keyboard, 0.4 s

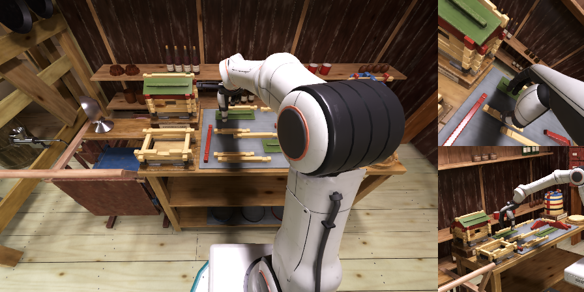R 24 521 676, 0 100 -1, -2 1 100, 59, tips 21 26 177, 34 106 178, 9 107 178, -14 57 94, -31 56 84. Base. Camera 634, 0 74 67, 100 0 0

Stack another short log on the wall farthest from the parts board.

> d52 f13 w82
